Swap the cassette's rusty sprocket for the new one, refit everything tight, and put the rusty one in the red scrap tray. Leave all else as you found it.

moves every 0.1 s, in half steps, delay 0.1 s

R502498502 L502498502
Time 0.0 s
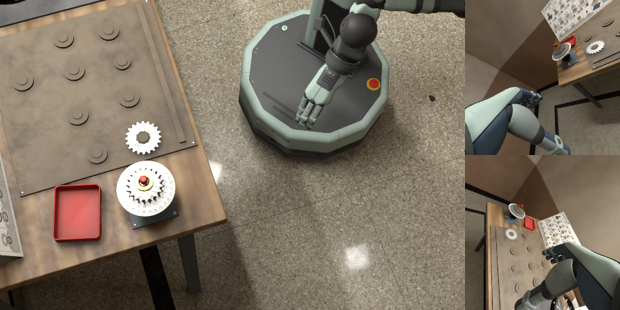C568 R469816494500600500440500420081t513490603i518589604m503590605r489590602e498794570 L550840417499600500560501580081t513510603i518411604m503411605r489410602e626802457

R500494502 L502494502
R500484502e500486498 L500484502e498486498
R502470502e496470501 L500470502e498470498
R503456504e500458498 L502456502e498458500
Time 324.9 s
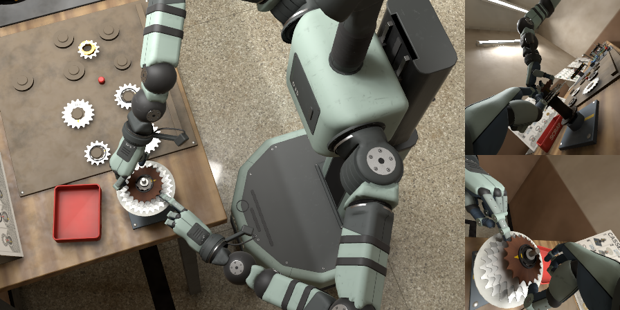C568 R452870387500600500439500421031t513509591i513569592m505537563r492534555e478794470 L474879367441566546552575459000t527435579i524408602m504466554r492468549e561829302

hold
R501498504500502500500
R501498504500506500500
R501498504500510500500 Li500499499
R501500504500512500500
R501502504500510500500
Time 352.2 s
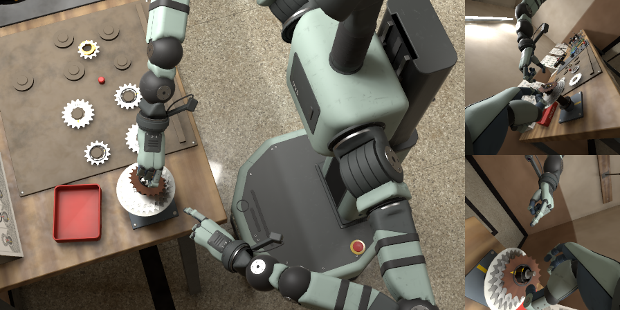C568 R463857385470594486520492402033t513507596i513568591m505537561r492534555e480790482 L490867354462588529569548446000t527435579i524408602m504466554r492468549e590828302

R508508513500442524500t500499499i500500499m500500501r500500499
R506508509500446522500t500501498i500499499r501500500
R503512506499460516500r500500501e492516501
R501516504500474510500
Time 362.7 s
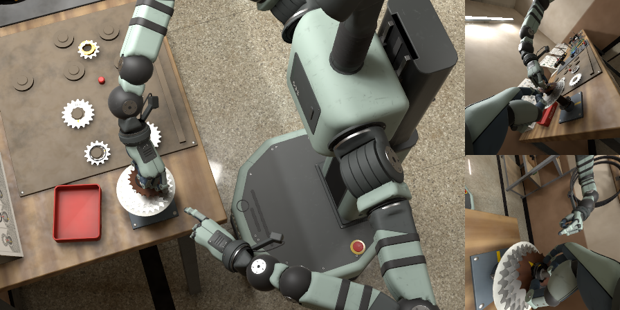C568 R460867383475594478565500424021t513516590i514563591m505536562r492534555e476797473 L490867355462588529569548446000t527435579i524408602m504466554r492468549e590829302

L500498502
Rm500500502
hold
hold
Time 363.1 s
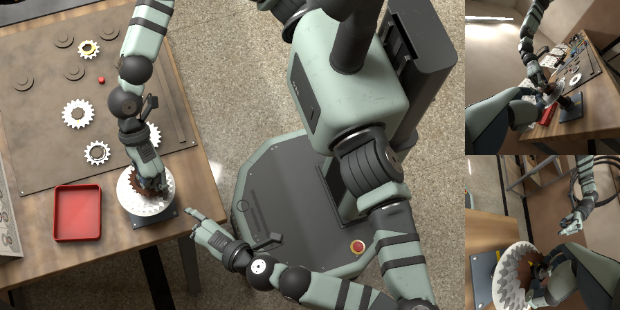C568 R460867383475594478565500424021t513516590i514563591m505536562r492534555e476797473 L490867355462588529569548446000t527435579i524408602m504466554r492468549e590828302

R500500502m500501502
R501498504
R503494504
R503494504
hold
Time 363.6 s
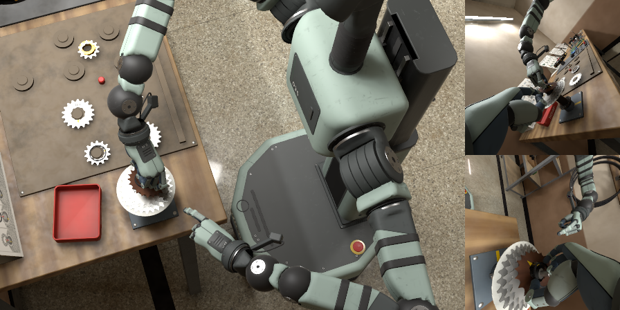C568 R460867383475594479565500424022t513516590i514563591m505537564r492534555e477796473 L490867354462588529569548446000t527435579i524408602m504466554r492468549e590829302

Rm500500499
R503498504
R503498504
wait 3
R500494502
R500488502
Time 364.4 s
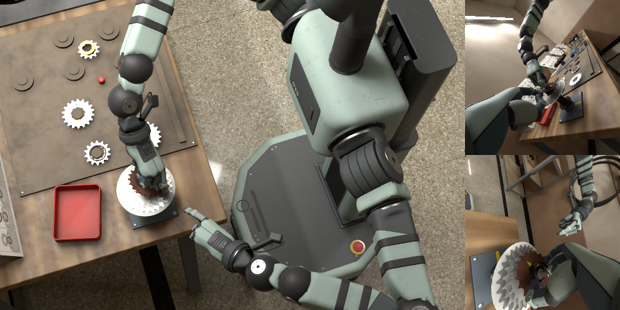C568 R460866384475594479565500424022t513516590i514563591m505537563r492534555e477796474 L490867354462588529569548446000t527435579i524408602m504466554r492468549e590829302

R502482502
R502478502
R500476500
R500478500
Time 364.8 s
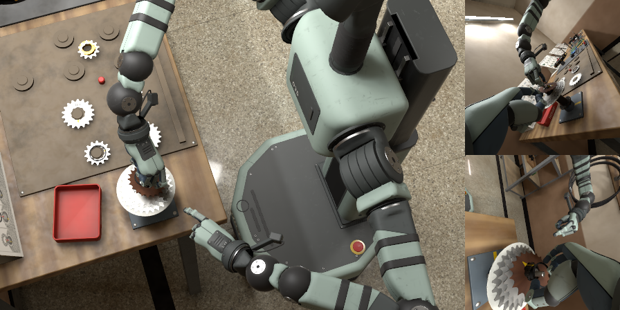C568 R460863384475594479565500424022t513516590i514563591m505537563r492534555e478794474 L490867354462588529569548446000t527435579i524408602m504466554r492468549e590829302

R500482502
R500486502
R500492502
R500496502
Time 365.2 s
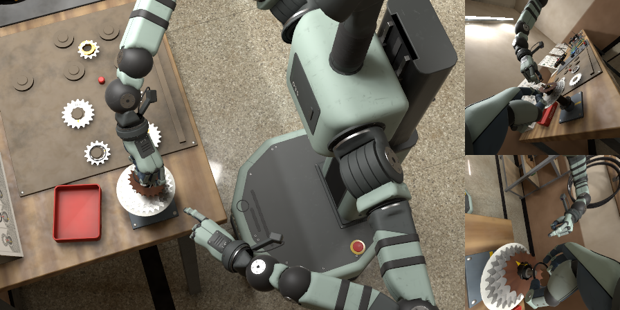C568 R460859383475594479565500424022t513516590i514563591m505537563r492534555e479793474 L490867354462588529569548446000t527435579i524408602m504466554r492468549e590829302

hold
hold
hold
R501498506
R499498506500502500500
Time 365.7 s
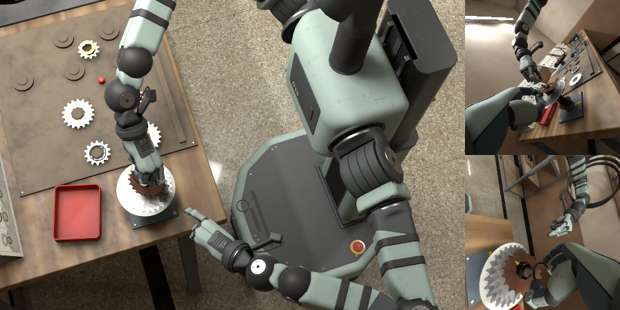C568 R460859383475594479565500424022t513516590i514563591m505537563r492534555e479793474 L490867354462588529569548446000t527435579i524408602m504466554r492468549e590829302

R497496509500504500500
R496494511500504500500
R492494513500506500500
R489496518500508500500
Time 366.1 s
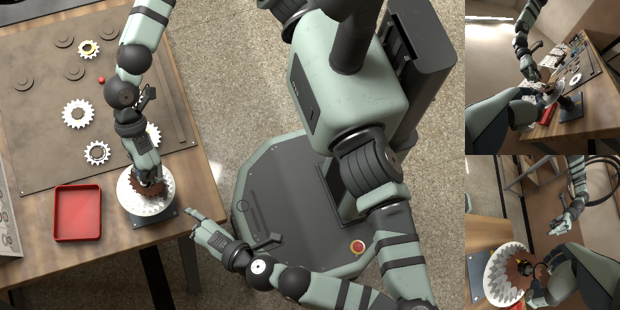C568 R458858385474594480563500422022t513516590i514563591m505537563r492534555e479792475 L490867354462588529569548446000t527435579i524408602m504466554r492468549e590829302

R485494523500512500500e495506519
R482494527500514500500e496506523
R477496532500516498500
R472496537500520500500
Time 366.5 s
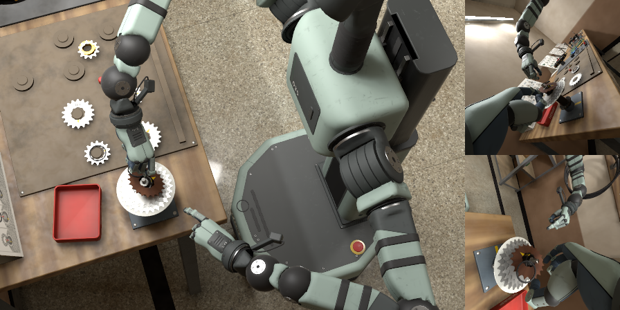C568 R454857391473595482554500416022t513516590i514563591m505537563r492534555e479793481 L490867354462588529569548446000t527435579i524408602m504466554r492468549e590828302

R467498544500522500500
R463500549500524500500
R458504553500528500500
R457508558500532500500
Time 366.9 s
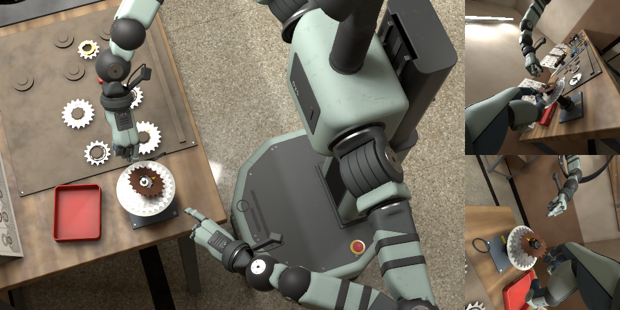C568 R445858401470595488537500407022t513516590i514563591m505537563r492534555e480793489 L490867354462588529569548446000t527435579i524408602m504466554r492468549e590828302

R455510560500532498500
R451514563500534498500
R449520563500536500500
R449526563500536500500
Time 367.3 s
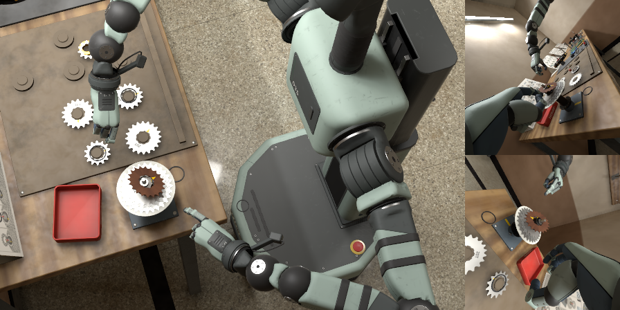C568 R434861414469595496512499401022t513516590i514563591m505537563r492534555e481795497 L490867355462588529569548446000t527435579i524408602m504466554r492468549e590828302

R453530558500534500500e496524525
R454534556500534500500e495526521
R458538551500532500500e494524515
R463542547500530500500e492526511
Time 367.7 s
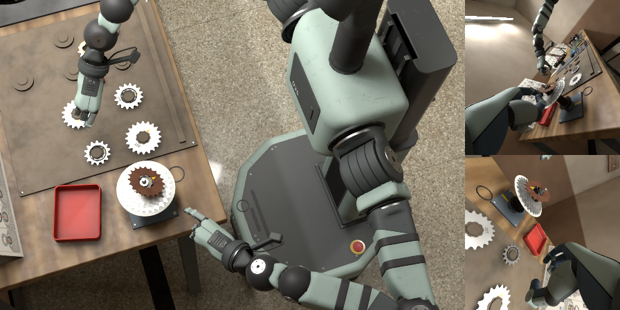C568 R424869426470595503486499401022t513516590i514563591m505537563r492534555e480800502 L490867355462588529569548446000t527435579i524408602m504466554r492468549e590828302

R470546541500530498500
R473544535500528500500
R480544526500524500500
R487542518500520500500
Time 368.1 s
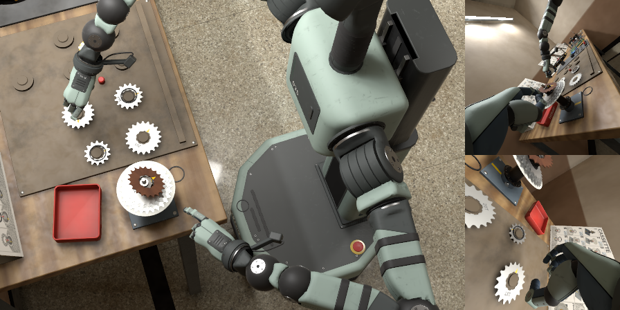C568 R418879434472595510466499406022t513516590i514563591m505537563r492534555e478805503 L490867355462588529569548446000t527435579i524408602m504466554r492468549e590828302

R492536513500516500500
R495532509500514500500
R497526505500512500500
R498520502500510500500
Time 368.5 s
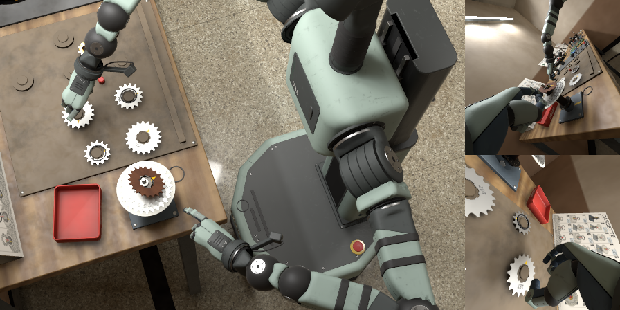C568 R416887436474596513456500410022t513516590i514563591m505537563r492534555e477808502 L490867355462588529569548446000t527435579i524408602m504466554r492468549e590828302

R500514502500508500500
R502512502
R502508502500502500500
R502504502500502500500
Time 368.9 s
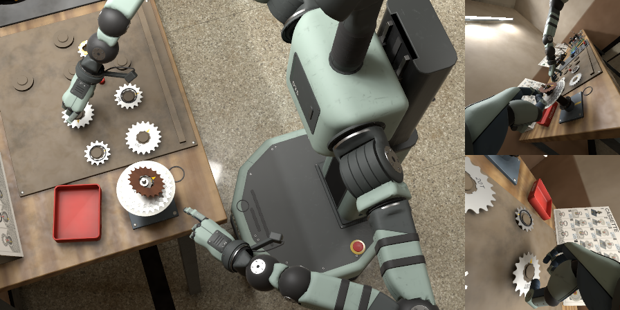C568 R416890436474596514452500412022t513516590i514563591m505537563r492534555e476809501 L490867355462588529569548446000t527435579i524408602m504466554r492468549e590828302

hold
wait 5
R502498500
hold
hold
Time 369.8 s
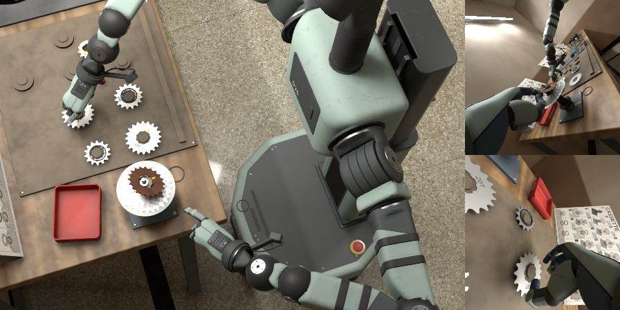C568 R416890436474596514452500412022t513516590i514563591m505537563r492534555e476809501 L490867355462588529569548446000t527435579i524408602m504466554r492468549e590828302

hold
R505478503492506487500t500503500i500497500
R512462502486512474500t501505500i501495500
R544468499486514478500
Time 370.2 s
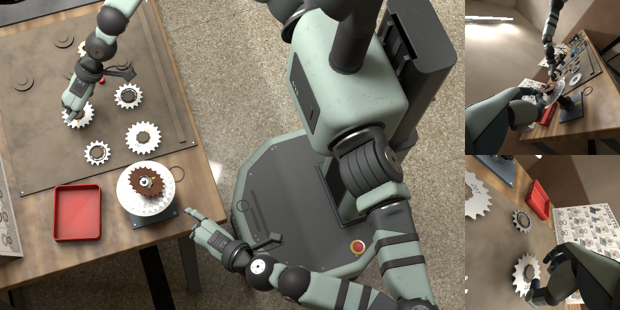C568 R417886436484598510448500415018t514518591i514561591m505537563r492534555e477808502 L490867355462588529569548446000t527435579i524408602m504466554r492468549e590828302

R580484495492512487500i501495500
R598494494495512493500i500496500e518496536
R602500494495512493500t500501500i500496500
R600504494495512493500t500502500
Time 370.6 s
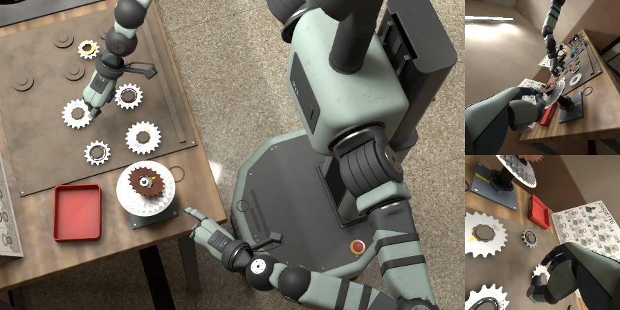C568 R434884435492599506441500419013t514521591i515556591m505537563r492534555e480806508 L490867355462588529569548446000t527435579i524408602m504466554r492468549e590828302

R600504492495512493500t500503500
R599506488495510493500t500500499
R596506482495510493500t500502499i500497499m500500498r500500499
R587508474495510493500t500501500i500499500m500499500r500500501
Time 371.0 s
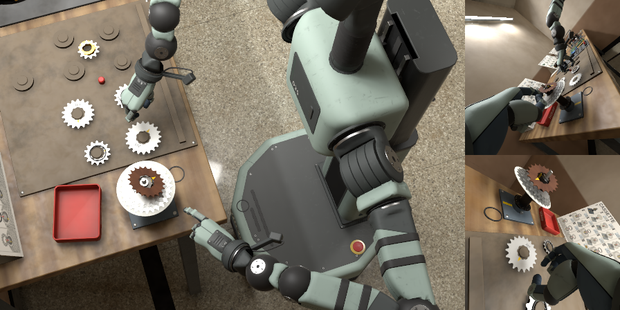C568 R459886431498600501433499425010t514523590i515554591m505537562r492534555e482804510 L490867355462588529569548446000t527435579i524408602m504466554r492468549e590828302

R575510463497506494500t500501500i500499500r500500501e479486445
R566512455t500503499i500497499m500500498r500500498e475484423
R556514448t500499500i500500501m500501500r500501500e475484409
R550514443t500500501i500501501m500500501r500500501e479486398
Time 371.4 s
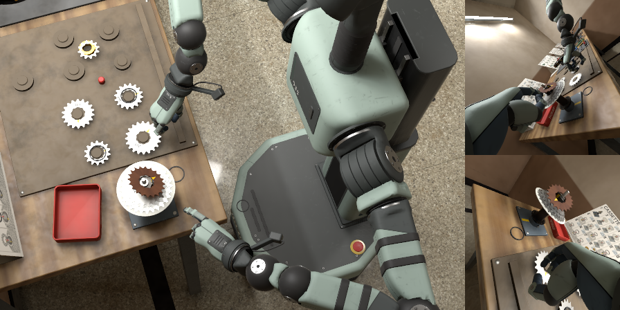C568 R472888423500600500432500427006t514525590i515552591m505536561r492534554e478801499 L490867355462588529569548446000t527435579i524408602m504466554r492468549e590828302

R543514442r500500501e487490395
R536514446m500500501e494496402
R528516451e498502415
R512516462e499510441
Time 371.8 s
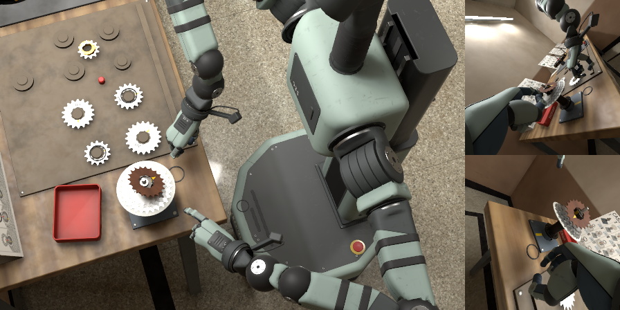C568 R481892409500600500432500427008t514525591i515554592m505536563r492534555e475798473 L490867354462588529569548446000t527435579i524408602m504466554r492468549e590828302

R496516472e495518468
R487516480e492522485
R485514484
R491508491
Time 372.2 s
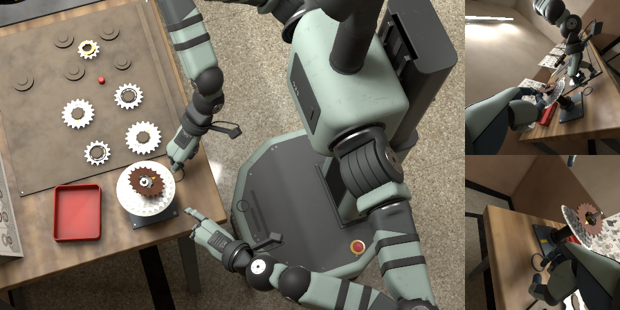C568 R479896403500600500431500427008t514525591i515554592m505537563r492534555e474802468 L490867355462588529569548446000t527435579i524408602m504466554r492468549e590828302

R498502498
hold
hold
hold
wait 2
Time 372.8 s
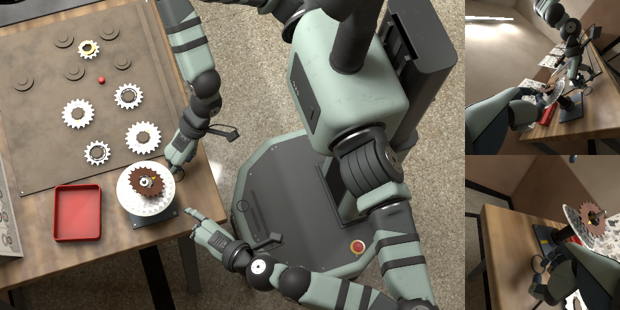C568 R478896403500600500432500427008t514525591i515554592m505537563r492534555e474803468 L490867354462588529569548446000t527435579i524408602m504466554r492468549e590828302

R500506500
R500512500
R500514500
R500514500
R500512502
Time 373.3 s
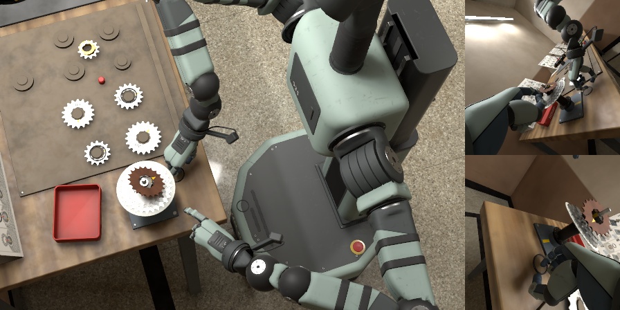C568 R478898402500600500432500427008t514525591i515554592m505537563r492534555e473804467 L490867354462588529569548446000t527435579i524408602m504466554r492468549e590828302

R500508502
R500504502
hold
hold
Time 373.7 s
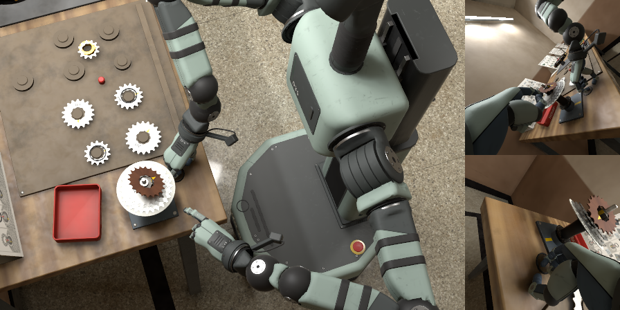C568 R478900402500600500432500427008t514525591i515554592m505537563r492534555e473806466 L490867354462588529569548446000t527435579i524408602m504466554r492468549e590828302

hold
R502500502
R502502502
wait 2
Rt500502500i500498500
Rt500505499i500495500
hold
Rt500503500i500495501
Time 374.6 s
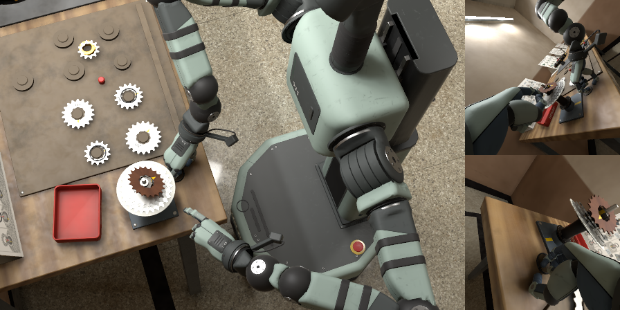C568 R478901402500600500432500427004t514527590i515551591m505537563r492534555e473806466 L490867354462588529569548446000t527435579i524408602m504466554r492468549e590828302

Ri500496500
Rt500502500i500496500
Rt500503500i500495500
Rt500504500i500496500
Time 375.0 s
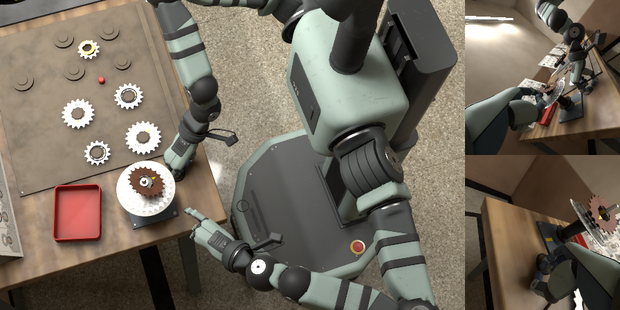C568 R478901402500600500432500427000t514530591i516546591m505537563r492534555e473806466 L490867354462588529569548446000t527435579i524408602m504466554r492468549e590828302

Rt500504500i500497500
Rt500499500i500500501
Rt501501499i501498499m500500499
Rt501503498i501496498m500500497r500500497
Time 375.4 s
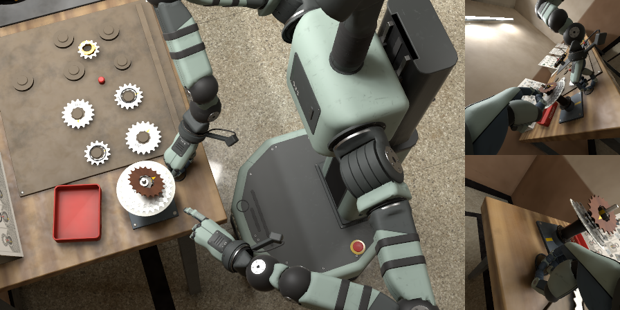C568 R478901402500600500432500427000t514532591i516544592m505537563r492534555e473806466 L490867354462588529569548446000t527435579i524408602m504466554r492468549e590828302

R500500502
Rt500504498m500500497
Rm500500497r500500498
Rr500500498
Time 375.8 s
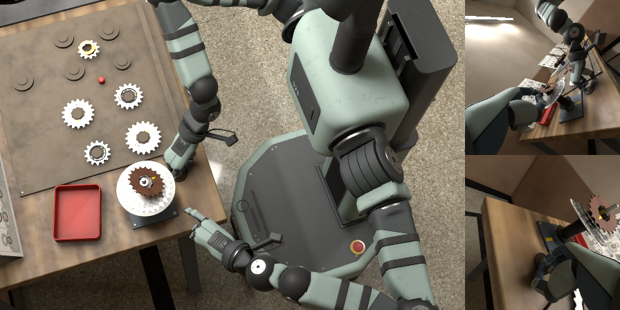C568 R478901402500600500432500427000t515532590i516543591m505537560r492534553e473806466 L490867354462588529569548446000t527435579i524408602m504466554r492468549e590828302

Rm500500497r500500498
hold
Rm500500497r500501498
R503498504
R503494504
R500492502
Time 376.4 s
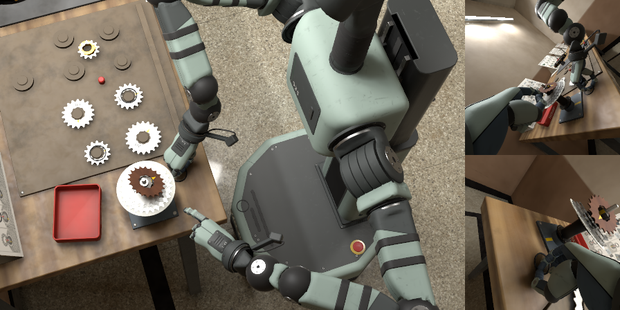C568 R478901402500600500432500427000t514532590i516543591m506537555r492535549e473806466 L490867354462588529569548446000t527435579i524408602m504466554r492468549e590828302

R500490502
R500490502
Rt501503499
Rt501502500i500498499m500500501
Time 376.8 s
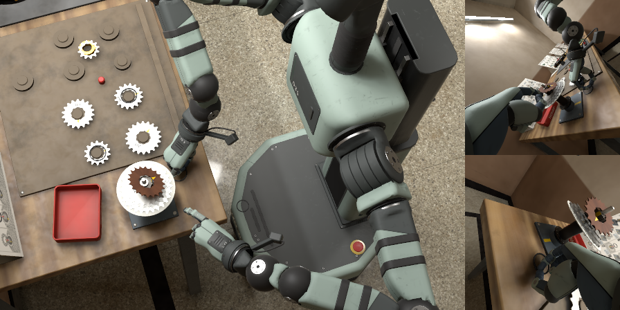C568 R478899402500600500432500427000t514532590i516543591m506537554r492535549e473805467 L490867354462588529569548446000t527435579i524408602m504466554r492468549e590828302

Rm500500502r500500501
R502498502t501502499
Rm500500502
hold
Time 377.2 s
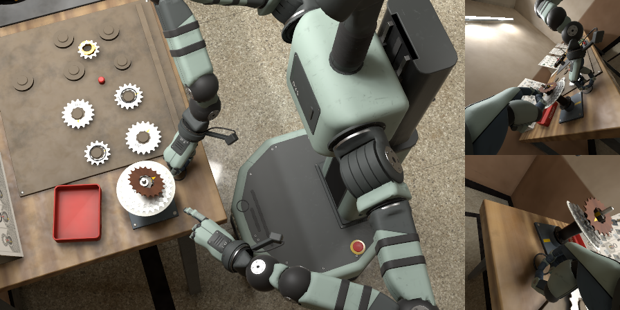C568 R478899402500600500432500427000t515532591i516543592m506537556r492535550e473805467 L490867354462588529569548446000t527435579i524408602m504466554r492468549e590828302

R503498504
R508490511
R511482518
R506478525
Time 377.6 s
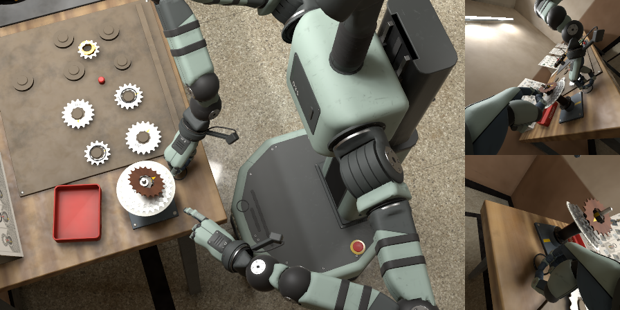C568 R479898403500600500432500427000t515532591i516543592m506537557r492535550e473804467 L490867354462588529569548446000t527435579i524408602m504466554r492468549e590828302

R495478531
R480476542
R470478550
R463484547
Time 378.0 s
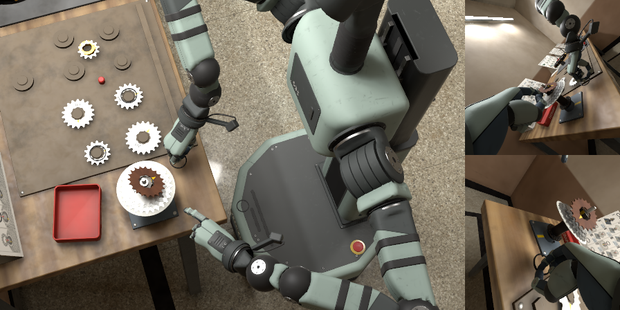C568 R476892411500600500432500427000t515532591i516543592m506537557r492535550e475800480 L490867354462588529569548446000t527435579i524408602m504466554r492468549e590828302

R460490541
R460496531t500503499i500497498e503518558
R463502524
R463506522i501497498
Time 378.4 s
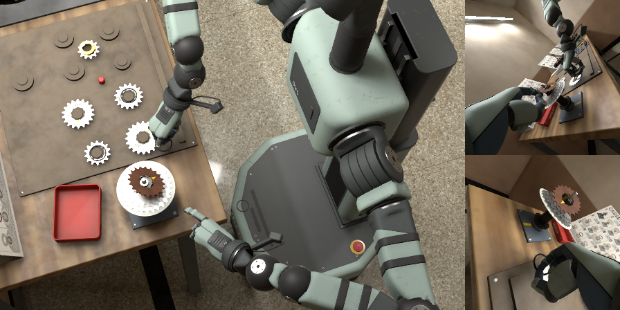C568 R469891418500600500432500427000t515532591i516543592m506537557r492535550e476802491 L490867355462588529569548446000t527435579i524408602m504466554r492468549e590828302

R460508519
R462510516m500500499
R466508516
R480504511
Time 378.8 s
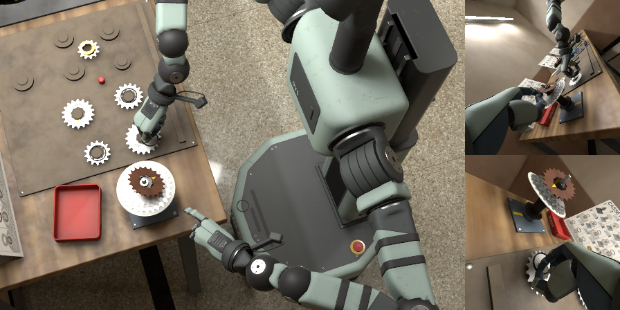C568 R459893422500600500432500427000t514532591i517543591m506537557r492535550e476806499 L490867355462588529569548446000t527435579i524408602m504466554r492468549e590828302

hold
Rt501504498
hold
R500500502i500496498r500500499
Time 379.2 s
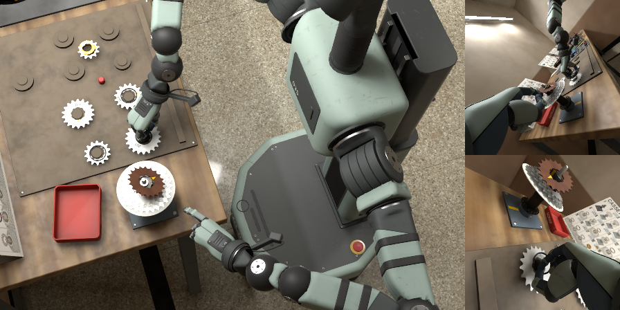C568 R457893423500600500432500427000t515532591i517543591m506537556r492535550e476806500 L490867355462588529569548446000t527435579i524408602m504466554r492468549e590828302

R499506504
R499510506
R499510506m500501499
R501508504
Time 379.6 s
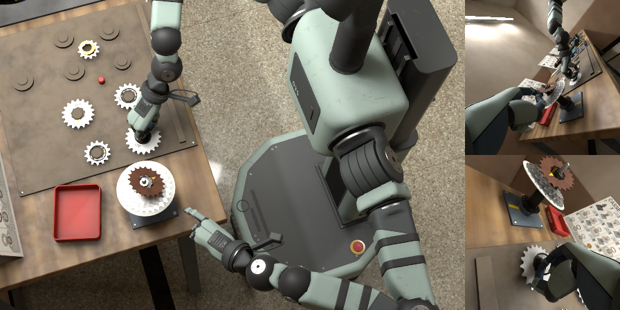C568 R457895424500600500432500427000t514532591i516543592m506537556r492535549e476808500 L490867355462588529569548446000t527435579i524408602m504466554r492468549e590828302

hold
hold
R502500502
Rm500500499r500501499
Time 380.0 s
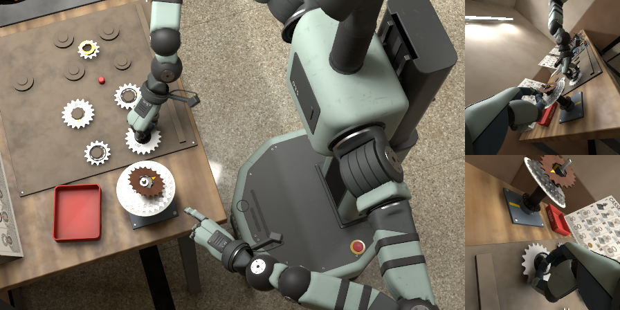C568 R457896424500600500431500427000t515532591i516543592m506538555r492535549e476808500 L490867355462588529569548446000t527435579i524408602m504466554r492468549e590828302

hold
hold
hold
R502502502
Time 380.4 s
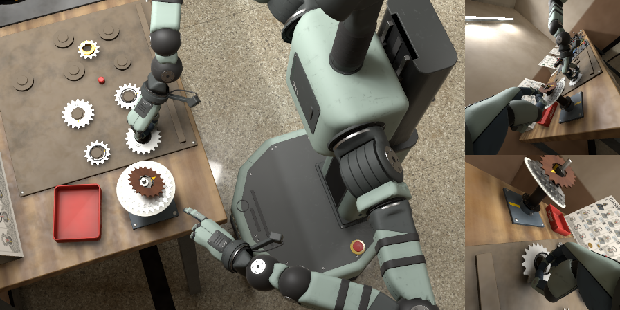C568 R457896424500600500431500427000t515532591i516543591m506538554r492536548e476808500 L490867355462588529569548446000t527435579i524408602m504466554r492468549e590828302

hold
hold
hold
R502500502
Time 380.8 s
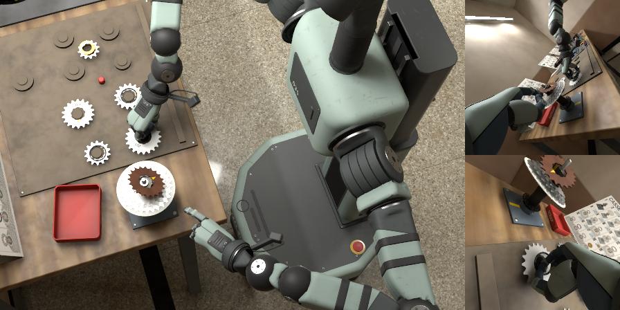C568 R457896424500600500431500427000t515532591i516543591m506538554r492536548e476808500 L490867355462588529569548446000t527435579i524408602m504466554r492468549e590828302

hold
R500498502
hold
hold
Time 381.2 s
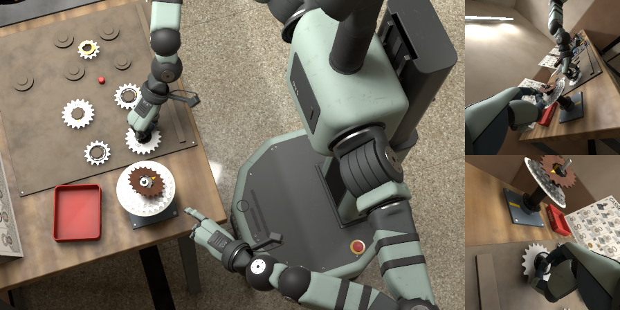C568 R457896424500600500432500427000t515532591i516543591m506537554r492536548e476808500 L490867355462588529569548446000t527435579i524408602m504466554r492468549e590828302

hold
hold
hold
hold
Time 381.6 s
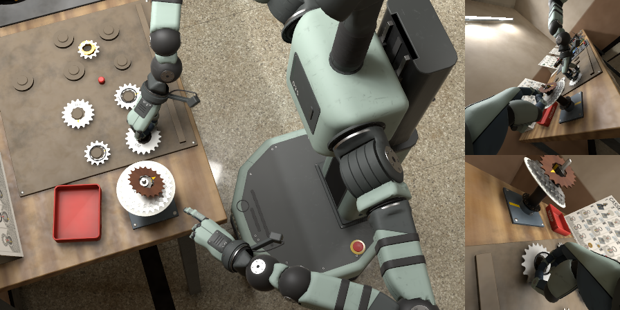C568 R457896424500600500432500427000t515532591i516543591m506537554r492536548e476808500 L490867355462588529569548446000t527435579i524408602m504466554r492468549e590828302

Rt500502499i500498499
Rt500500499i500499500
Rt500499500i500501500
Rt500498500i500503500m500500501r500500501
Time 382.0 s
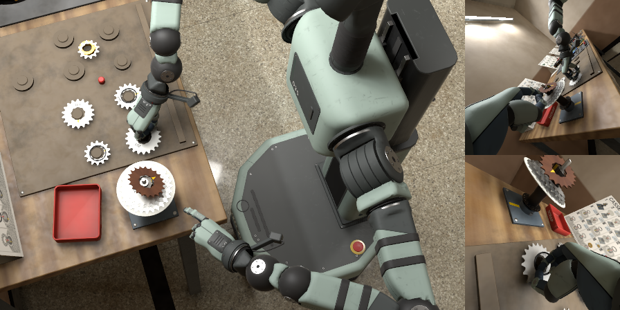C568 R457896424500600500431500427000t514532591i516543592m506537554r492536548e476808500 L490867355462588529569548446000t527435579i524408602m504466554r492468549e590828302

Rt500495500i499507500m500499504r500499504
Rt500494500i499508500m500500504r500498505
Rt500496500m500500505r500498505
Rt500499500m500500502r500499504
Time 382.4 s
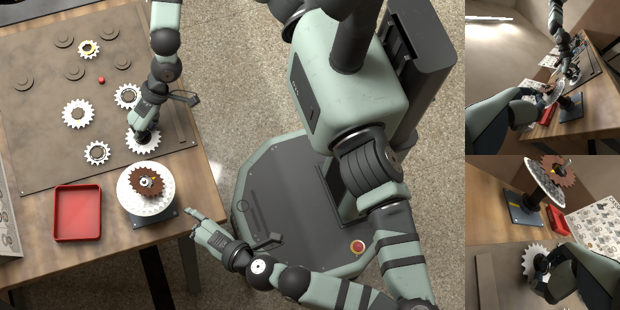C568 R457896424500600500431500427004t514527591i515550591m506537558r492534552e476808500 L490867355462588529569548446000t527435579i524408602m504466554r492468549e590828302

Rm500499504
hold
hold
hold
